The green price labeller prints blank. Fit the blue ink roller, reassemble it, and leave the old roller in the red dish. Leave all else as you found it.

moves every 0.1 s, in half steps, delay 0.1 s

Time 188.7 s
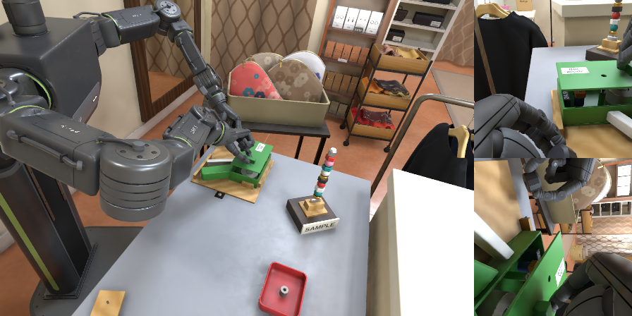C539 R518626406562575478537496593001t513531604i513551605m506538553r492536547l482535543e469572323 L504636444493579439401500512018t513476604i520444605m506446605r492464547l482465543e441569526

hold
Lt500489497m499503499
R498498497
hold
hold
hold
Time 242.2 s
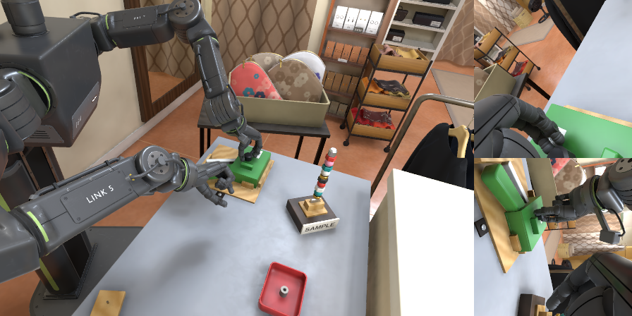C539 R503616360565575486536486592013t512521605i513558606m506536562r492534555l482533550e424571286 L519631417500600500427500431030t513482605i520440606m505439605r492467556l482467550e470553461

hold
hold
hold
hold
hold
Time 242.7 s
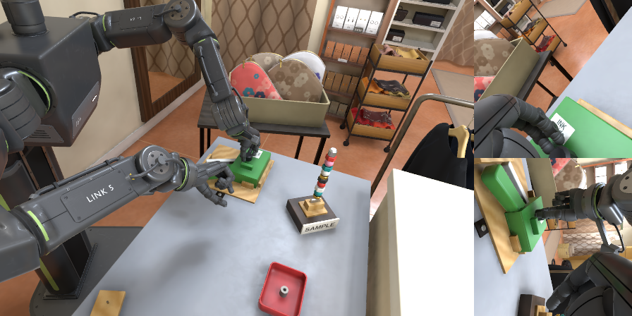C539 R503616360564575486536486592013t512521605i513558606m506536562r492534555l482533550e424571286 L519631417500600500442500419030t513482605i520440606m505439605r492467556l482467550e469552455

L498500501
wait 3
Lt500495500i500506500m500504500
L497500502500502500500t500494500m500505500
Lt500494500i500506500m500505500
L497500502500506500500t500495500i499503500m500505500
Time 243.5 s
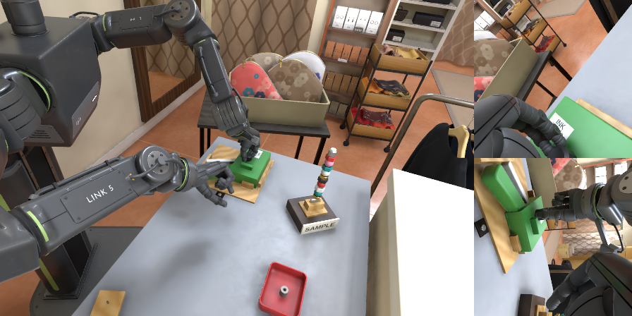C539 R503616360565575486536486592013t512521605i513558606m506536562r492534555l482533550e424571286 L519631417500600500442500419022t513478605i521444606m505443605r492467556l482467550e469553455

L498498501500512500500t500500499i499501500m500505500
L497498500500520500500t500496499i499505499m500501499e503506518
L498500501500540500500t501489497i499508498m500504498r500500498l500500498
L497500502500564500500t501484496i499510497m500505497l501500498
L497498502500594500500t500486496m500506498r500500497e500494580
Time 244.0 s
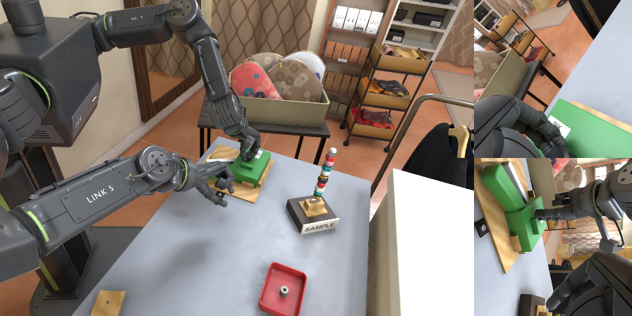C539 R503616360565575486536486592013t512521605i513558606m506536562r492534555l482533550e424571286 L519631417500600500430500429019t513477604i520445606m505445605r492467555l482467549e469552458

L496498501498616501500t500485496m500506498l501500498e499516613
L496498501497628500500t501484495i498510497m500507497r500500497e496538632
L497498502497634500500t501482495i498511497m500509497l500500498
L497498502499636498500t502481493i498512496m500509496r500500498l500500498
L497498502499636498500r500500498l500500498e480506577
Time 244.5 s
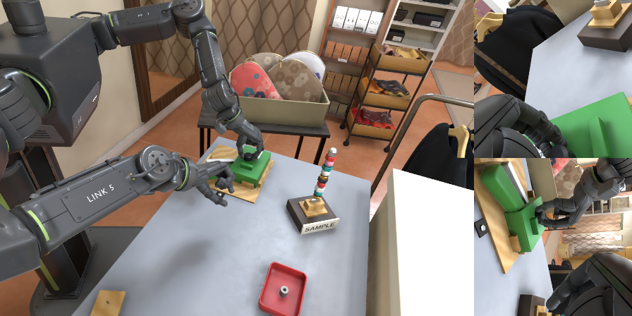C539 R504616360565575486536486592013t512521605i513558606m506536562r492534555l482533550e424571286 L519631417499600500400499495018t513476604i520446606m505445605r492467552l483467547e469555479

L496498501497626500500r500500498
L497498502496614498500t502482494r500499498l500499498
L500496503496606498500
L501496502496604498500e502578526
L500496503496606498500
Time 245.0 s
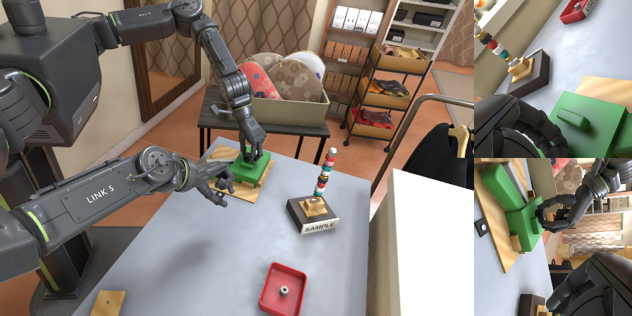C539 R504616360564575486536486592013t512521605i513558606m506536562r492534555l482533550e424571286 L519632417499600502433498574017t512475604i521446606m505444605r492466549l482466544e466558491

L498498501497616500500t503482494r499499499l500499499
L498498501497626500500
L497498500497624500500e525562416
L497498500496612501500
L494496499497578500500r500499499
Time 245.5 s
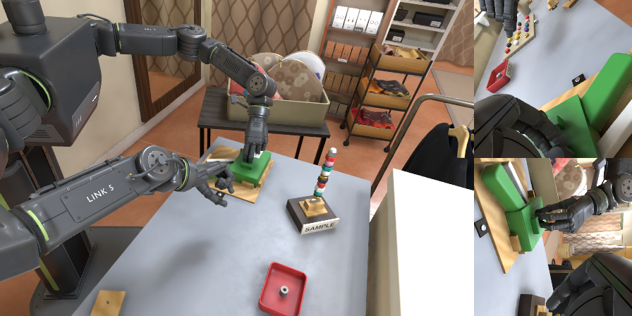C539 R504616360564575486536486592013t512521605i513558606m506536562r492534555l482533550e424571286 L519632417500600501518499598017t513475604i521446606m505445605r491465548l482465543e469576487

L496498501497544500500
hold
hold
hold
hold
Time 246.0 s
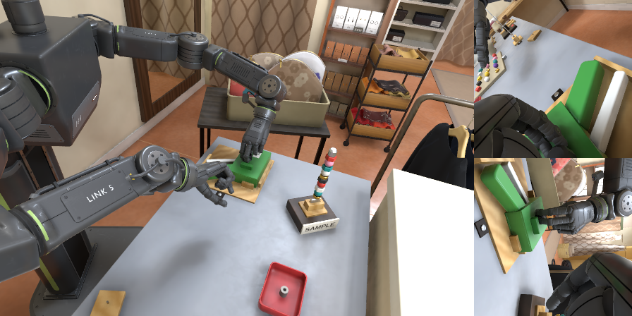C539 R503616360564575486536486592013t512521605i513558606m506536562r492534555l482533550e424570286 L519631417500600500543501590017t514476604i521446606m505446605r491464547l482465543e471579477

L497498502502492499500t500489497i499507498m500505499
L497498502500480500500t500498500i500501500m500501500
L497498502500452500500t500501500i500499500m500499500e490488550
L497498502500422500500t500501500i500498500m500498500
L497498502500394500500t501501500i500498500
L497496502499380498500t501502500i500498500m500497500e477436572
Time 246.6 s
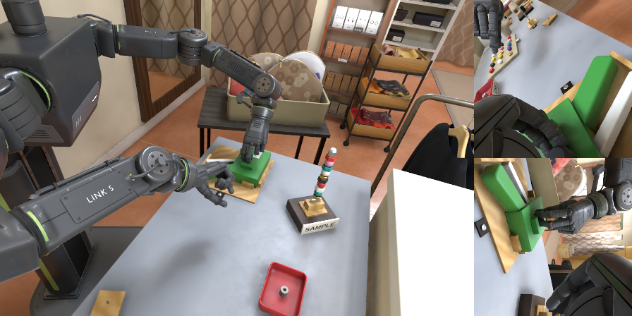C539 R503616360565575486536486592013t512521605i513558606m506536562r492534555l482533550e424571286 L519632417500600501521499598022t513478605i521444606m505444605r491464547l482465543e469577484

L496496501497380500500t500505500i499495500m500495500r500500501l500500501
L494496499496388498500t499504500m500496500r500501503l500501503e489376498
L494496499496398501500i499498499m500498500r500503504l501502504
L493498500498404501500r500501505l500501504e496406461
L494498502498408501500e502470476
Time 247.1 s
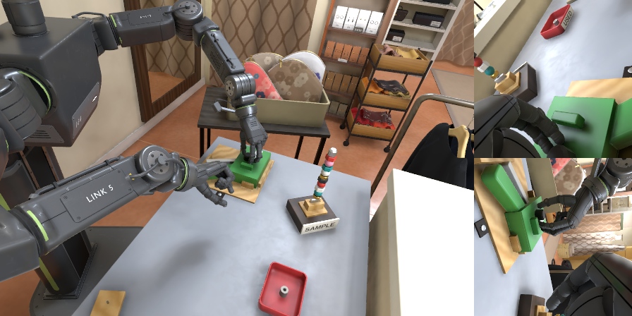C539 R503616360565575486536486592013t512521605i513558606m506536562r492534555l482533550e424571286 L519632417500600502443499582031t513482605i520439606m505439605r492466550l482466545e466557491

L498498501497402500500r500499503l500500502
L501496502498388497500r500500502
L503496500499376496500r500500502l500500501
L502496499500368497500l500500501
L500498500500366497500e522518406
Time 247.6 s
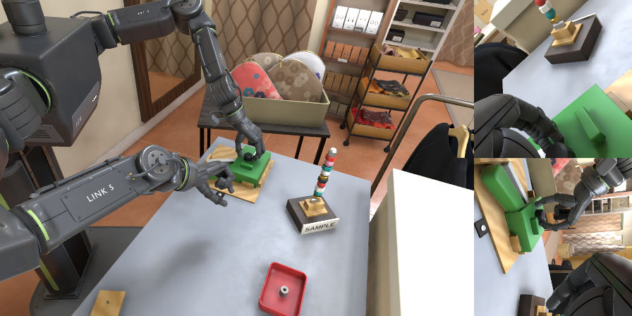C539 R503616360564575486536486592013t512521605i513558606m506536562r492534555l482533550e424571286 L519632417499600500403499522031t513483605i520440605m505439605r492466554l482467549e467554484

L497498500502364499500l501500501e513492380
L496498501502370499500e506484371
L496496501502382499500e498484377
L497496500502408499500e493490400
L497498500500444500500
